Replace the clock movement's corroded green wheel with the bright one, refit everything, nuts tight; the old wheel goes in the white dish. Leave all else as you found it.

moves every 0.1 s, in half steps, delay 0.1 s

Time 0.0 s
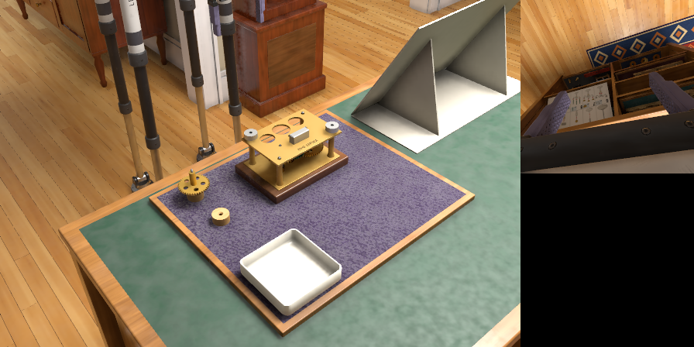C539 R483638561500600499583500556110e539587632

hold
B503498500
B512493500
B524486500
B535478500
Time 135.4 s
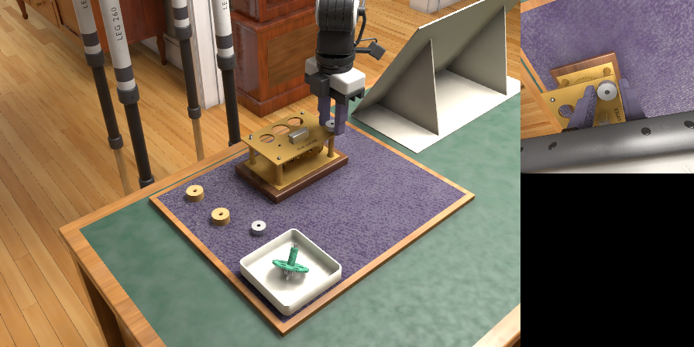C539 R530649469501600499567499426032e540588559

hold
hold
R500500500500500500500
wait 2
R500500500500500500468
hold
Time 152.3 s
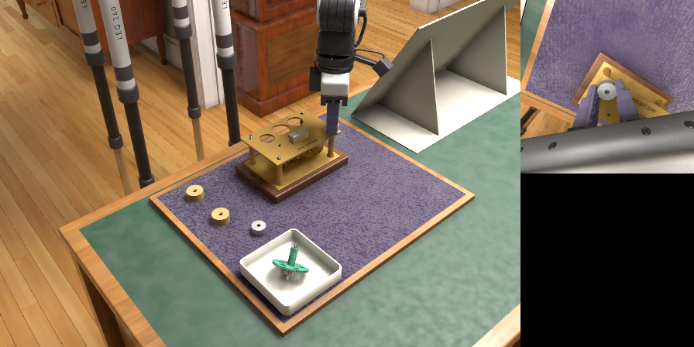C539 R530649469500600499490499400023e541590559

R500500500498620499500
R498500499498618499500
R498500499498618499500e501514498
R498500499498618499500
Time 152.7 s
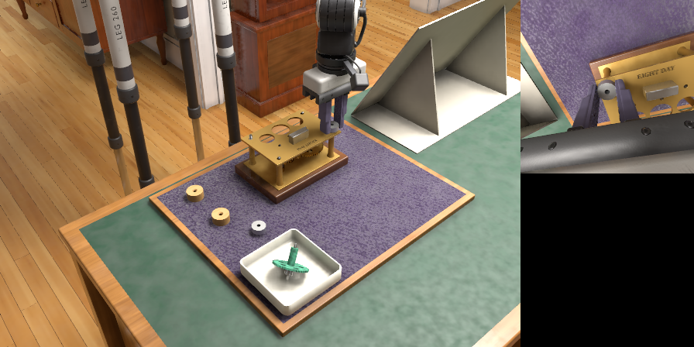C539 R530649469500600499413500450023e541591559

R498500499498618499500
R498500499498618499500
R498500499500618500500
R498500499500618500500
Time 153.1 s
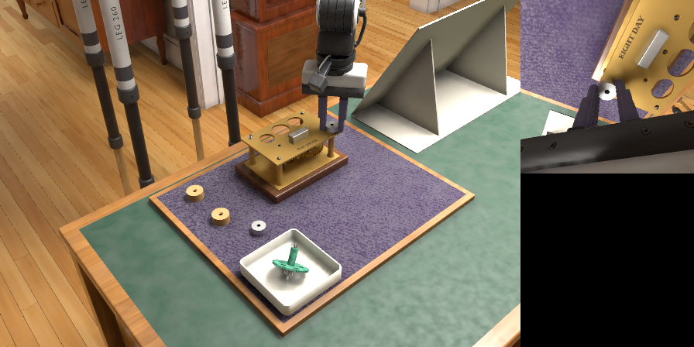C539 R530649469500600499405500532023e541593559

R498500499500620500500
R498500499500620500500
R498500499498618499500
R498500499498618499500
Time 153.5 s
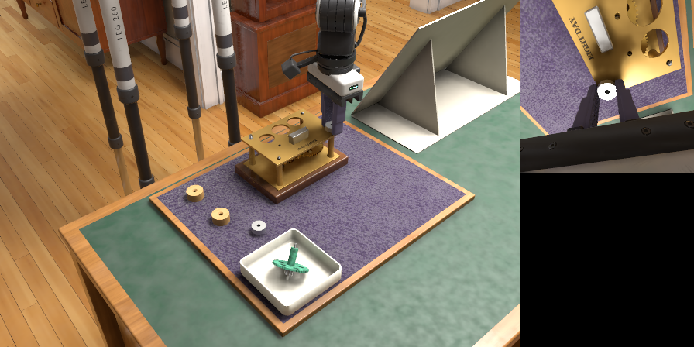C539 R530649469500600500461501592023e541594559

R498500499500618500500
R498500499500618500500
R498500499498618499500e500508500
R498500499498620499500
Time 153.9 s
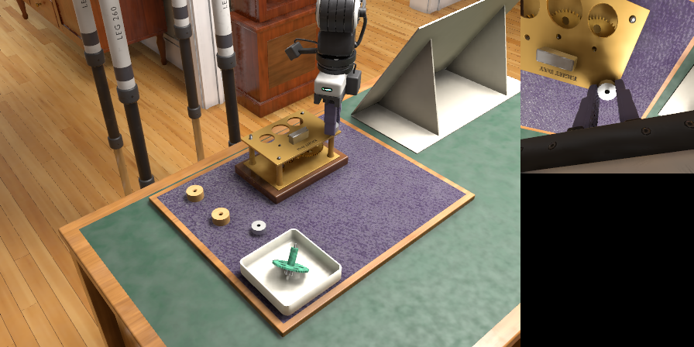C539 R530649469500600500543500590023e541594559

R498500499500620500500
R498500499500618500500
R498500499500592500500
R498500499500548500500
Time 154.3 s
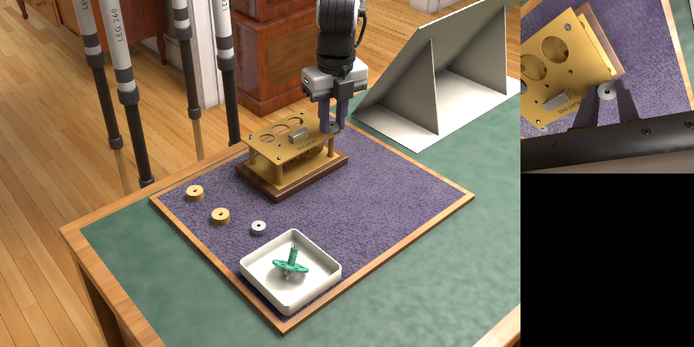C539 R530649469500600499596500529023e541595559

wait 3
R498500499500500500510
R498500499500500500509
hold
hold
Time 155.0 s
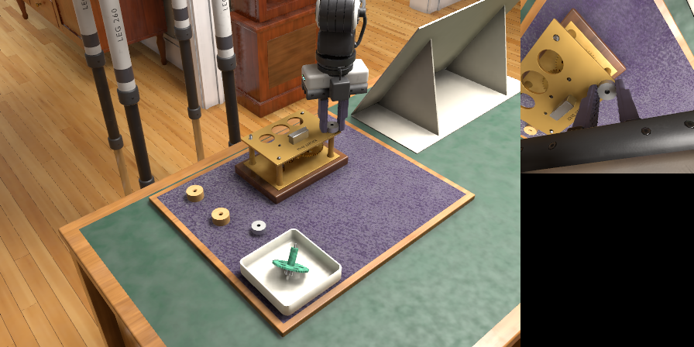C539 R530649469500600499599500517023e541595559

hold
hold
R502500501500474500500
R502500501500428500500
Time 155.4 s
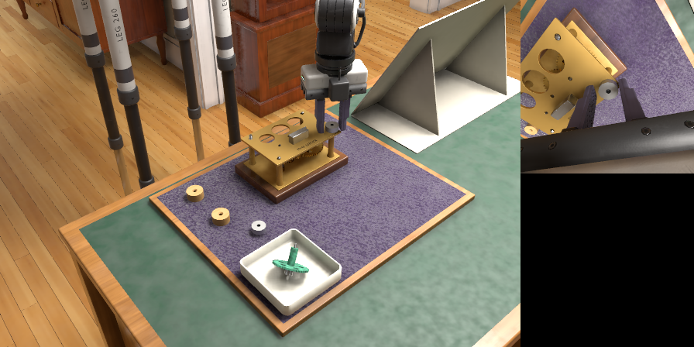C539 R530649469500600499598500518032e541595559

R500500500500394500500
R500500500500382500500
R500500500500380500500
R500500500500380500500
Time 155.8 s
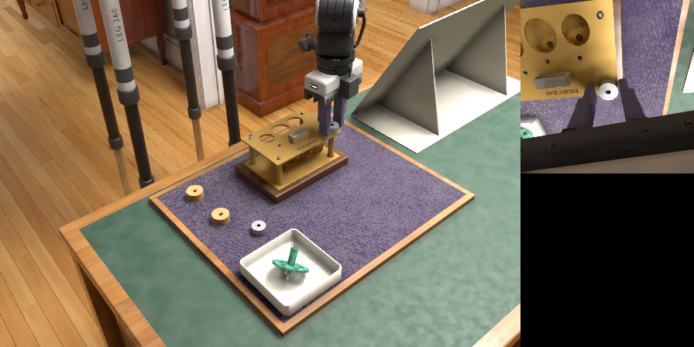C539 R530649469500600499561500579032e541594559

R500500500500380500500e500500500
R500500500499380502500
R500500500499380502500
R502500501500380500500
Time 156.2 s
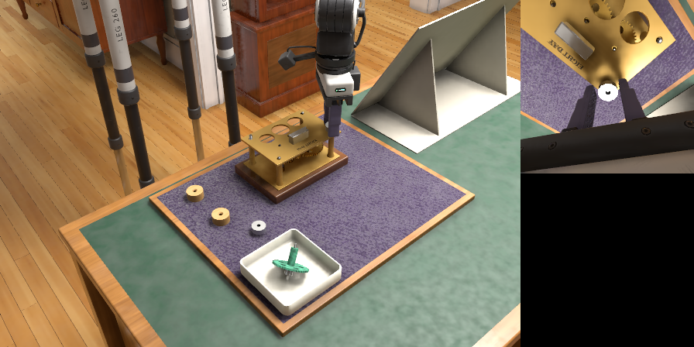C539 R530649469500600499480501598032e541593559

R500500500500380500500
R500500500500380500500
R500500500500380500500
R500500500500382500500
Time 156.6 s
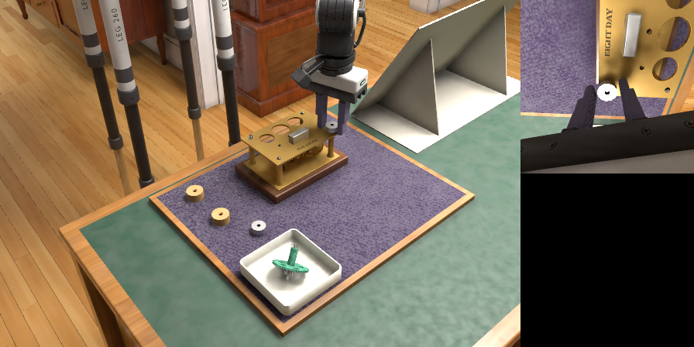C539 R530649469501600499413501548032e541591559

R500500500499382502500e500500500
R500500500499380502500
R500500500500380500500
R500500500500380500500
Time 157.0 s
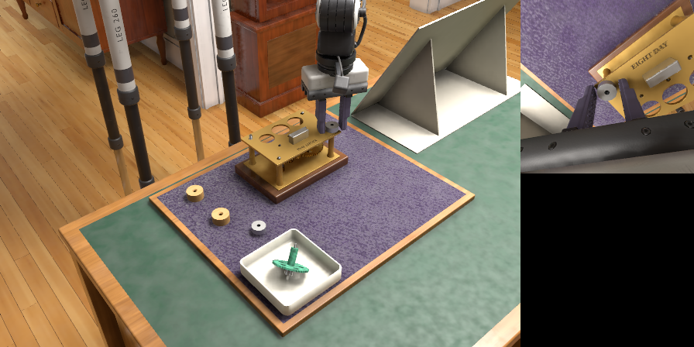C539 R530649469500600499406500466032e541591559

R499500502500380500500
R499500502500380500500
R500500500500380500500
R500500500500380500500e499494497
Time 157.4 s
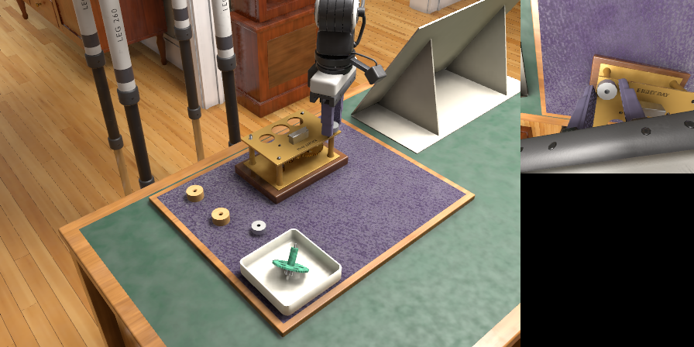C539 R530649469501600499464499407032e540588559

R500500500502406501500
R500500500499452502500
R500500500500486500500
hold
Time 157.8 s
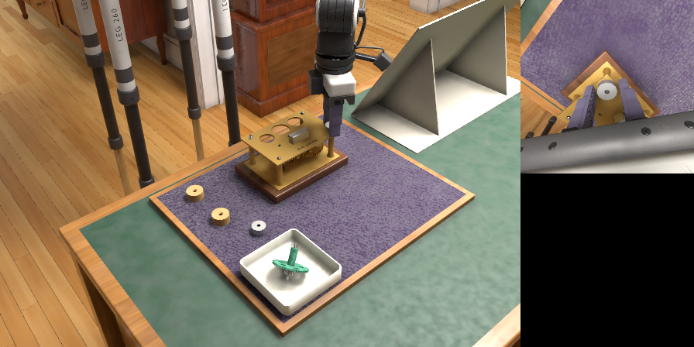C539 R530649469500600499516499401032e540587559

hold
R500500500500502500468
hold
hold
